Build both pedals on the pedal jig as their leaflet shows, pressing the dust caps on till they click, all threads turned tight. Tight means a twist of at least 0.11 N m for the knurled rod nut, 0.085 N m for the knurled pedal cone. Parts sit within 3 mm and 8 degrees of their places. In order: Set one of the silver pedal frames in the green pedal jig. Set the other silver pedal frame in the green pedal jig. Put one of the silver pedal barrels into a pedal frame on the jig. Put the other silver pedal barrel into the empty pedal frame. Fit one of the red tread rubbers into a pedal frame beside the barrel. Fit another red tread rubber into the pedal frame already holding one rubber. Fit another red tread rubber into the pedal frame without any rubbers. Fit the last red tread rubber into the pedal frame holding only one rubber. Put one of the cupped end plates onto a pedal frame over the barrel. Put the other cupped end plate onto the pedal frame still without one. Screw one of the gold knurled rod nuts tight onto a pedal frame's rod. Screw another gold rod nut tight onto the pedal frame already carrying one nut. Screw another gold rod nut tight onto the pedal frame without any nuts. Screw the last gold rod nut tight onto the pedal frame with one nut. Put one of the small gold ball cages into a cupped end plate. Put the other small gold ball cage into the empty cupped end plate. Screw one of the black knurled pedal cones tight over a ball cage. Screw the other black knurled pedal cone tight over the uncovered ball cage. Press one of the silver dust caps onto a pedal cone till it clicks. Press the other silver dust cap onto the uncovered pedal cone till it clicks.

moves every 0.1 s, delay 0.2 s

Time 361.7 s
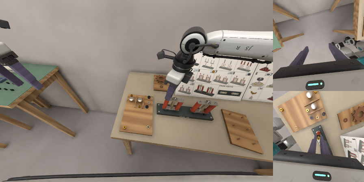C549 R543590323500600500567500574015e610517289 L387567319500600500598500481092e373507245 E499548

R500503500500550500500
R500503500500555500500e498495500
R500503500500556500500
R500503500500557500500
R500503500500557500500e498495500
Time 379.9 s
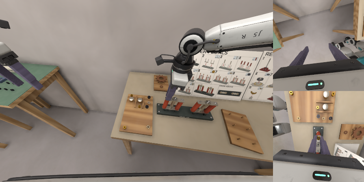C549 R543591323500600500525500597015e603498285 L387567319500600500598500481092e373507245 E499548

R500499500500483500500
R500500500500467500500
R500500500500455500500
R500500500500448500500e503507502
R500500500500445500500
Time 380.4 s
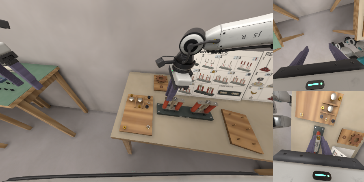C549 R543591323500600500489500599023e605501286 L387567319500600500598500481092e373507245 E499548

R500500501500444500500
R500501500500444500500
R500500500500444500500e503507501
R500500500500444500500
R500500500500444500500
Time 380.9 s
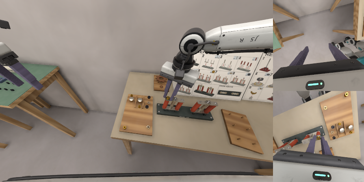C549 R543591323500600500413500549023e606505287 L387568319500600500598500481092e373507245 E499548

R500500500500444500500e502506501
R500500500500444500500
R499500500500444500500
R500500500500444500500
R501500500500444500500e501504501
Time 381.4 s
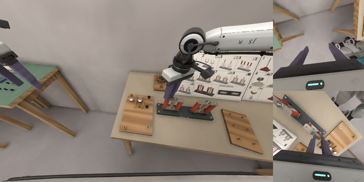C549 R543591323500600500422500437023e608510288 L387567319500600500598500481092e373507245 E499548

R500500500500445500500
R500501500499445500500
R500501500499444500500
R500500501500444500500e500504501
R500500500500444500500
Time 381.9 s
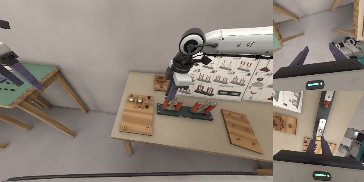C549 R543591323500600499518499402023e608514288 L387568319500600500598500481092e373507245 E499548

R500500500500444500500
R500500500500444500500e500504501
R500500500500444500500
R500500500500444500500
R500500500500444500500e499502501
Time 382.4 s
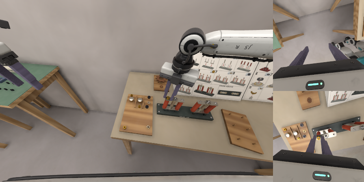C549 R543591323500600500592500460023e609515289 L387567319500600500598500481092e373507245 E499548

R500500500500446499500
R500500500500452499500
R500501499500460500500
R500500500500477500500
R500500500500493500500
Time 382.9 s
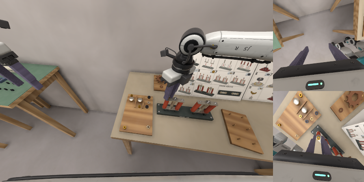C549 R543591323501600500582499558023e609518289 L387567319500600500598500481092e373507245 E499548

R499500500500499500500
R500500500
R500500500500500500477
hold
hold
hold
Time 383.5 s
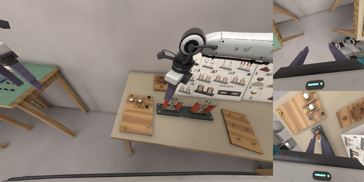C549 R543591323500600501568499573023e610519289 L387568319500600500598500481092e373507245 E499548

R500500500500503500500
R500501500500517500500
R500501500500533500500
R500502500500545500500e498495500
R500503500500552500500
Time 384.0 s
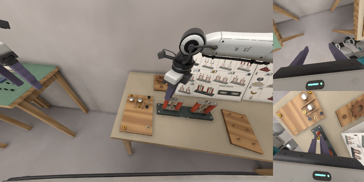C549 R543591323500600501580499560015e610518289 L387567319500600500598500481092e373507245 E499548

R500503500500555500500
R500503499500556500500e499496500
R500503499500556501500
R500503499500556501500e499495499
R500503500499556500500
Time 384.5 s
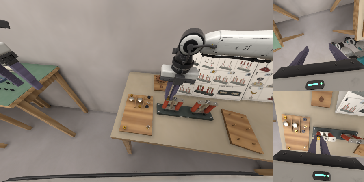C549 R543591323501600501596499473015e609516289 L387567319500600500598500481092e373507245 E499548

R500503500499556500500
R500503499500556500500
R500503499500556500500e500493498
R500503500500556501500
R500503500500556500500
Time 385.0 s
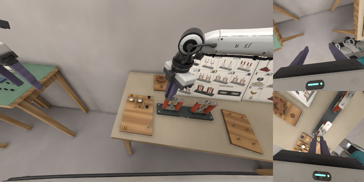C549 R543591323501600500522500402015e608514289 L387567319500600500598500481092e373507245 E499548

R500503500500556500500
R500503500500556500500e498493499
R500503500500556501500
R500503500500557500500
R500503500500557500500e497492499
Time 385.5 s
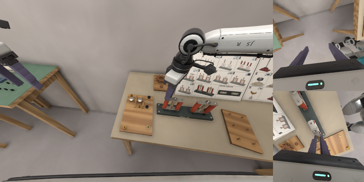C549 R543591323500600500425500434015e607510288 L387567319500600500598500481092e373507246 E499548

R500502500500556500500
R500501500500556500500
R500501500500557500500
R500501500500557500500e496490498
R500501500500556500500
